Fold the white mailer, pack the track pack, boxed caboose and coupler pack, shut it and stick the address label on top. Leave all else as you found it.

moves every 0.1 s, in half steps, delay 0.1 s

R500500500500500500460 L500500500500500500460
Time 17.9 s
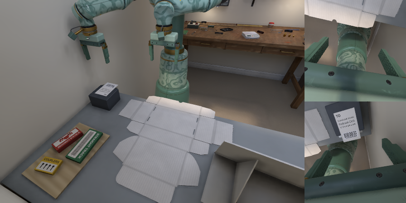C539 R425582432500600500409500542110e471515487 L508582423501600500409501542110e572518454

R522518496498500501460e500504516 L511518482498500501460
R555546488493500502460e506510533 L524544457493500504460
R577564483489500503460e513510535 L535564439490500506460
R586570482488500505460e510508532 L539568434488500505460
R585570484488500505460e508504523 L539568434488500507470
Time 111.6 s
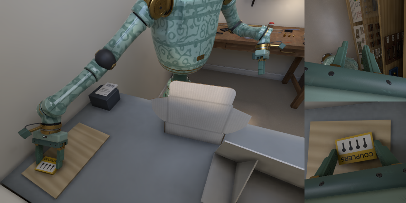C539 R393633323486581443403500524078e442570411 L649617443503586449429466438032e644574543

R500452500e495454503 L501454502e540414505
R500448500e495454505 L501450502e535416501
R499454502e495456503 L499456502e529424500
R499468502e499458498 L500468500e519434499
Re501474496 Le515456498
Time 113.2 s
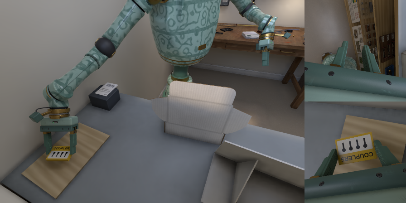C539 R415620327503579439400500496078e442565428 L649605444503586449429466439032e653551544

R602494521495460497500
R602494521495460497500
R602494521494462498500
R602494521494462498500
R598494528497464497500e510512525
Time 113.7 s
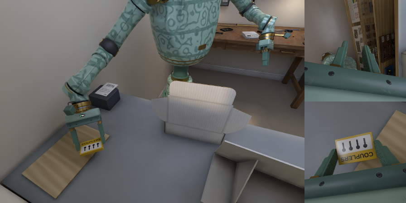C539 R442618333524576440407500462078e443568437 L649605444503586449429466439032e653551544

R594492536497468497500e511512528
R588492549497474497500e509508542
R581492561499480498500e508506554
R571492573e512506570
R566490584e519504582
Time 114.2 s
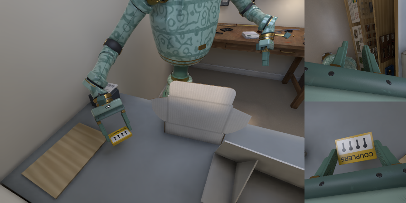C539 R467617347539575446419500442078e446570450 L649605444503586449429466439032e653551544

R563490587e526502588
R563490589e530498587
R563490589e537496587
R563490587500498500500
R566492578500496500500
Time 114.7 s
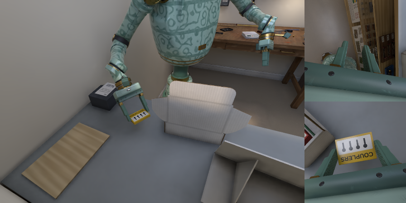C539 R482614369539575446419500441078e455569473 L649605444503586449429466439032e653551544

R570492564502492501500
R575494545505484503500e527504522
R580496526507476506500
R588496505507470506500
R592496488507466506500
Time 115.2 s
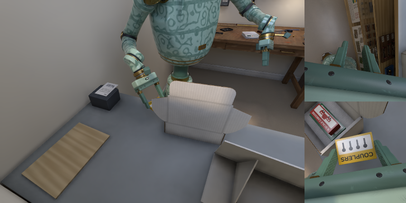C539 R502613382543578454428499431078e461572476 L649605444503586449429466439032e653551544

R595500478507464504500e499540404
R597502472505462503500e509540397
R598502466501464502500e518536393
R597504464500466500500e528530396
R586514465501470498500e536524412
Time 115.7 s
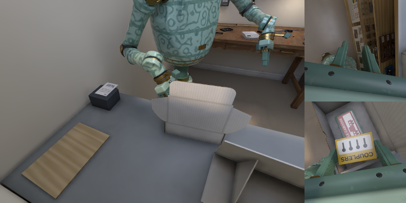C539 R530614374553581475457499410078e465581449 L649605444503586449429466439032e653551544

R570526469501476498500e539518432
R550538476500484500500e536514458
R531546484500492500500
R517546490
R507544496
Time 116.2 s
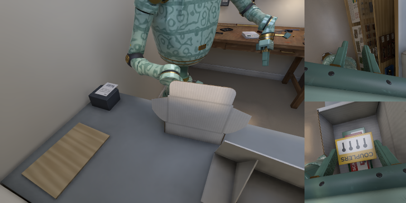C539 R542623368556581482469500405078e473585439 L649605444503586449429466439032e653551544

R502528501498500499500
R499510502
hold
hold
R498502499502500501513
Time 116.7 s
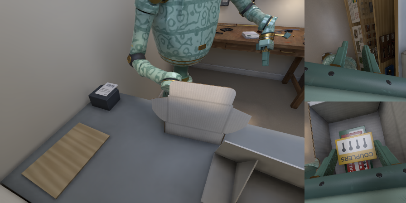C539 R543628368556581482470499405078e474585440 L649605444503586449429466439032e653551544

hold
hold
hold
R499486502
R499458502
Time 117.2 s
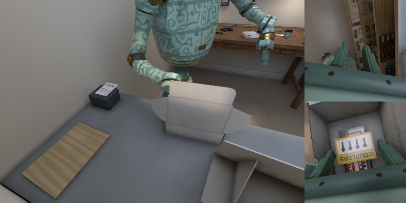C539 R543628368556581482470500405091e473585439 L649605444503586449429466439032e653551544

R496438507e490496497
R491434516499500498500
R488438530499500496500
R481442540499500496500
R481454538499500496500
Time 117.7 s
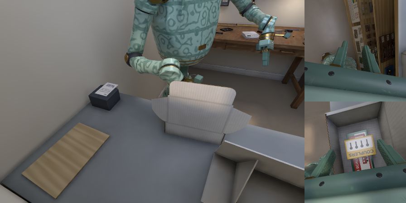C539 R541612373557580481469500405091e467583442 L649605444503586449429466439032e653551544

R490478520
R498494506501498498500
hold
hold
hold
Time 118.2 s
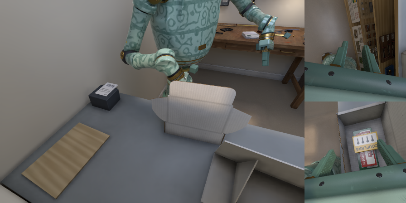C539 R539608376558579482470500405091e465582443 L649605444503586449429466439032e653551544

hold
hold
R498500499
hold
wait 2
B500501498
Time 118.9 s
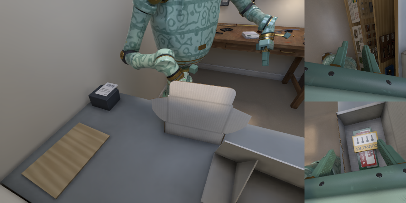C539 R538608376559579482470500405091e464582443 L649605444503586449429466439032e653551544

B501503492
B503506483
B506510474
B507513464
B509517455
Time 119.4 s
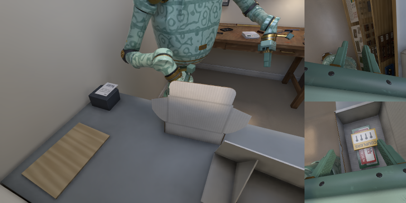C539 R535608377557579477463500407091e466582450 L650605436499586449424466444032e662551535

B511520447
B512522440
B513524434
B515526428
B516528424
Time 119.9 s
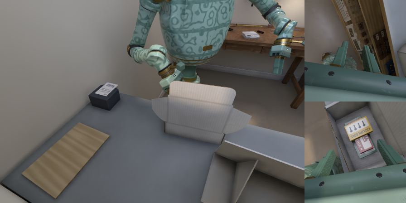C539 R524608382550579465442500418091e474582468 L650605413487586450414466463032e685551507

B517529421
B517530419
B517530418
B517529418
B517529420
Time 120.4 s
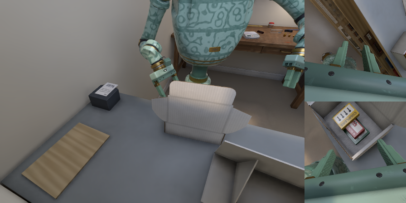C539 R513608392537579451421500439091e491582489 L643605383473586457407466491032e703551463

B517528423
B516527428
B514525432
B512523438
B511520445
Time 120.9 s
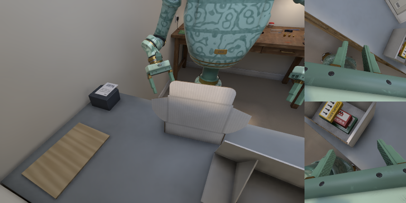C539 R506608401524579444408500460091e510582502 L630605362463586465407466513032e708551421

B510517453
B508514461
B506511471
B504508480
B502504490
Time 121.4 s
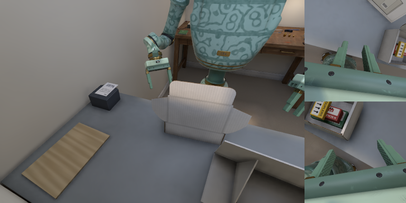C539 R503608408515579441403500475091e521582507 L619605350458586471410466528032e706551400

hold
hold
hold
hold
R499498498500498500469 L498498499502500501513
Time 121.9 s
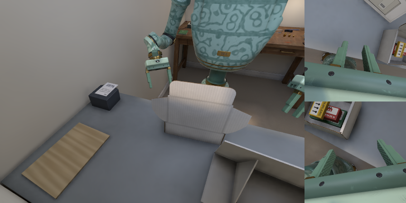C539 R503608409515579441403500475091e521582507 L619605350458586471410466528032e706551399

R492494490499492498500 L490494499515496506500
R485488479497486497500 L480488497528490510500
R481486472497482495500 L477484494534488511500
R481486472497482495500 L474484495534488513500
R482486474495482495500 L474484495534488513500
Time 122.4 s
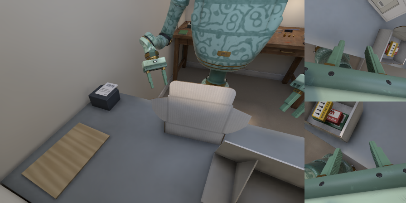C539 R500605404524577441406502465060e510580501 L615602349453587485412455514045e702552394

R484484475495482495500 L476482496534488513500
R482484474495480495500e462492465 L476482496536488514500
R480486474495480497500 L474482495536488514500
R480486474497482497500 L475482493534488511500
R482484474497482495500 L474480495534488511500
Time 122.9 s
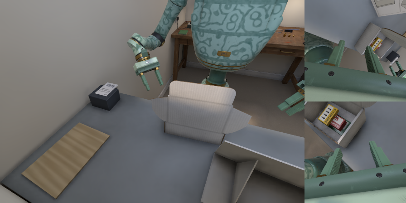C539 R495602397537574444414504449060e500578492 L608598348443582507418444487045e696553387

R482484474495482495500 L476480496534488513500
R482486474495482497500 L475480493534488513500
R484486475497482497500 L475482493534488513500
R486484474497482495500 L475480493534488513500
R487484472497482495500 L477480494534488513500
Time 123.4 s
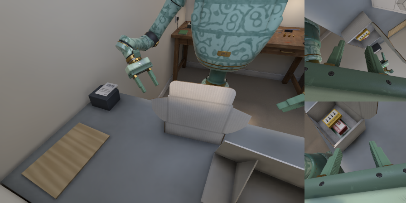C539 R490597389551570450426506434060e491574482 L600592346431568526429444457045e690554382

R486486474497482497500 L475480493534488513500
R488486474495482497500 L475478491536488514500
R491486473495482495500e489486449 L475478491534488513500
R493484471497482495500 L475478491534488513500
R493484471497482495500 L475478491534488513500
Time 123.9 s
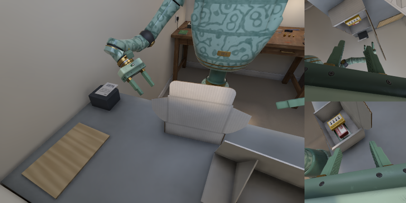C539 R487594382561566456437507422060e486569468 L594588344422551535440453435045e683556379

R493484471497482497500 L475478491534488513500
R493486471497482497500 L475478491534488513500
R493486471495482497500 L478478490534488513500
R493486473495482495500 L476478489534488513500
R495486474497484495500 L476478489534488513500
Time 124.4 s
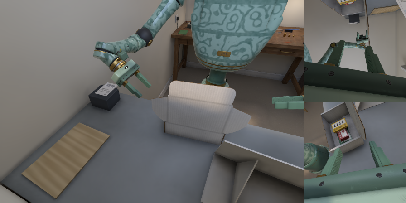C539 R485590374572561466453506412060e484561454 L587581341412527539455473415045e677559378

R497488472497484497500 L476478487534488513500e473524509
R500494475496486499500 L476478487534488511500e465534515
R506498477499488498500 L473478491534488511500e462534519
R508500477499490498500 L461482498528490512500e465528515
R514502479498490499500 L447486504522490510500
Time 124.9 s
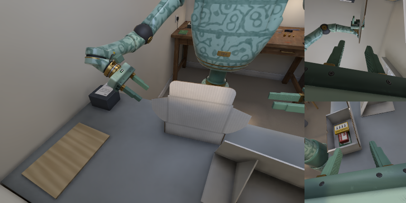C539 R486588367578558474465505406060e485553440 L579576338406505534466496406045e668566381

R524512481498492499500 L430492514515494506500
R529518485 L424494521508496502500
R520514493 L450496516
L484498506
L499498502
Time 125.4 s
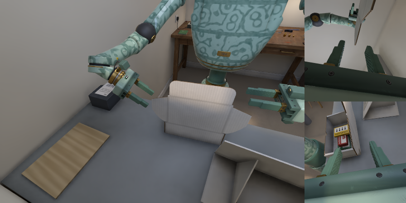C539 R490592364579557477469505405060e488553436 L565575341405500531469503405045e661569382

R502498501
hold
hold
Re491494502
Re484488506
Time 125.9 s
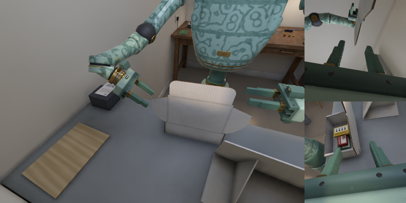C539 R491591364579557477469505405060e487553436 L565574341405500531469502405045e661569382

Re481486507
Re480484507
Re479484509
R501500502e480484507
Re482482504
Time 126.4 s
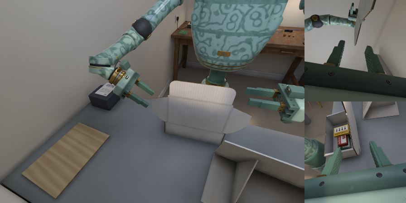C539 R491591363579557477469505405060e482548439 L565574341405500531469502405045e661569382

Re487486503
hold
R498498499500500500500
hold
hold
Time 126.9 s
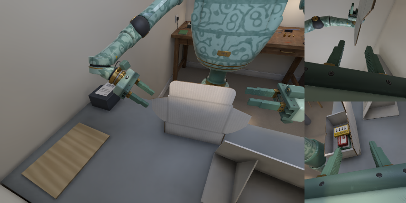C539 R490591363579557477469505405060e481546439 L565574341405500531469502405045e661569382

R524516496500498500500 L463498513502500501500
R543530493500498500460 L432498523502502501460
R533524494500498500460 L446500517500502500460
R511508497500500500461 L480500505500500500460
hold
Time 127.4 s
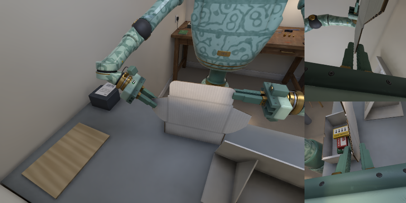C539 R496596362579557478470505405003e483549438 L555574344405500532468503405002e654570381

hold
R499498502
hold
L501498502498500501500
L503498505493500502500
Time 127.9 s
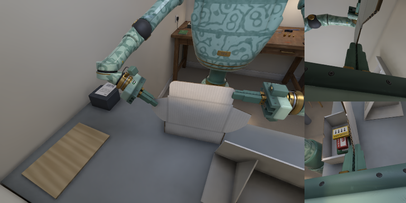C539 R497596362579557478470504405002e483549439 L555574344405500531469502405002e655570382

L504500509482500506500
R499500502500500500500 L506502516471500509500
L507502519466500512500
L507502519463502513500
L506504516463502513500
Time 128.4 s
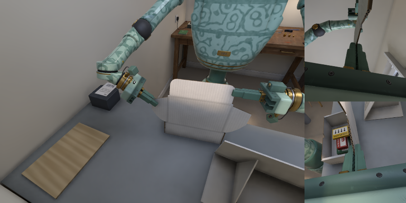C539 R497596362579557477470503405002e483550439 L556575348405500530471473408002e656573386

R500498500 L506504516465502513500
L507506514465502513500
L505506514463502513500
R499500502 L505508514463502513500
L505508512463502513500
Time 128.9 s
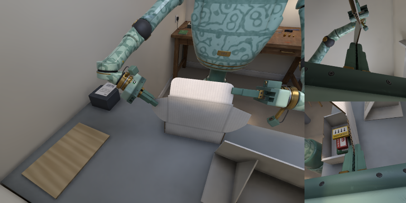C539 R497596362579557477470503405002e483550439 L557576351405500530476442423002e656576390

R501498502500502500500 L505508512463504513500
L506510510463504513500
L504510509463502513500
L504510509464502511500e487512517
L504510509464502511500
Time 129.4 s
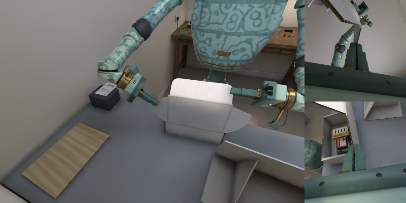C539 R497596362578557477469503405002e483550440 L558579354405500531481419444002e654579394

L502512507463502513500
L502512507463502513500
L502512507466500512500
R499500502 L502512507464500511500
L501512504464500511500
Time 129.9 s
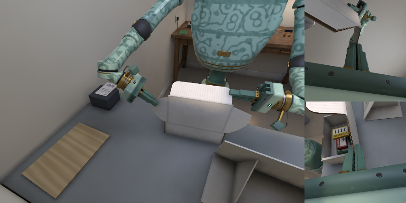C539 R497596362578557476469502405002e483550440 L559583355405500531492403477002e651581398

R499498502500500500500 L501512502464500511500
L501512502464500511500
L502512501464500511500
L502512501463500513500
L501512498463500513500
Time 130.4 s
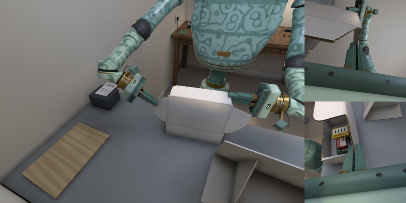C539 R497596362578557476469502405002e482551441 L559586356405500532503400509002e648582400

R501500504 L501512498464500511500
L501512496464498511500
L499512496461498512500
L500510494461498512500
L500510494464498511500
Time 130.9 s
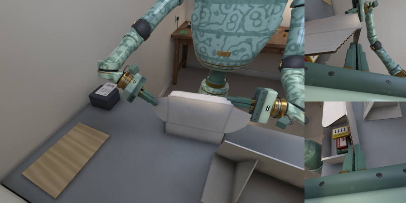C539 R497596363578557476469502405002e482551441 L558590355405501532512409539002e644582400

L500510494463498513500
L498510491463498513500
L498508491463498513500
L498508491463498513500
L498508491463498513500e479500503
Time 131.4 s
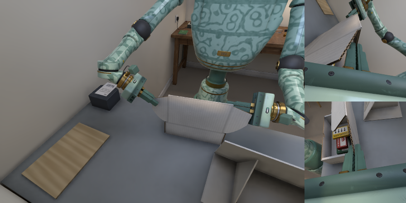C539 R497596363578557476469502405002e482551441 L558593353405501532522431568002e641581399

L499506489465498513500
R499500502500500500500 L497506489465498513500
L497504489465496513500
L500502494478496511500
hold
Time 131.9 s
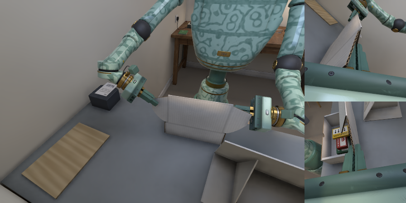C539 R497596363579557475469502405002e482551441 L557595350405502531527452583002e636580398

hold
L502496501499500502500
hold
hold
L503496505513498499500
L504492509526498495500
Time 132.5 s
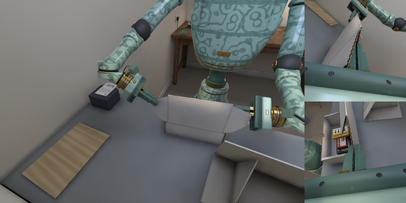C539 R497596363579557475469502405002e482551441 L557595350405502531527451583002e637580399

L504490509531500492500
L504488509533500492518
L506490510533500492500
R501498502 L510492509531500492513
L535490499523502490500
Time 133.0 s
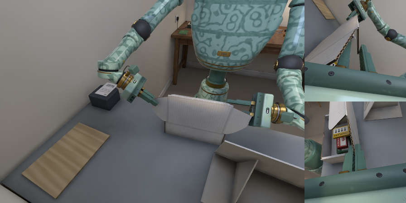C539 R497596363578557476469502405002e482551441 L558592353405500531520425563030e641582400

L563490488515502490500
L568490485503504490500
L553488487490506491500
L536486489475510491500e522488481
L527486491467510493500
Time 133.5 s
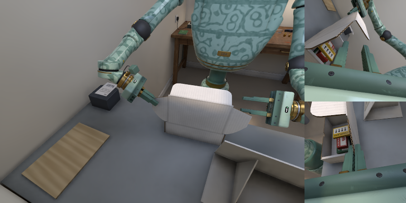C539 R497596363578557476469502405002e482551441 L572590350406508534515423561029e652580397

L523486492465510493500
L523488492465512493500
L522488489465512493500
L520490487465510493530
L516494486463510492500
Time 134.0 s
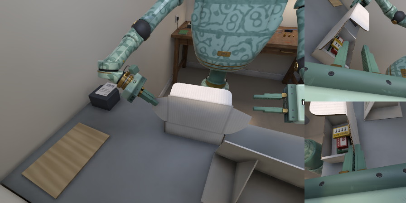C539 R497596363578557476469502405002e482551441 L578586347411527538518445582030e656577391

L513498483463510492500
L508502479465510493500
L506504479465510493500
L506506479465510493500
L504506478465510493500e486494490
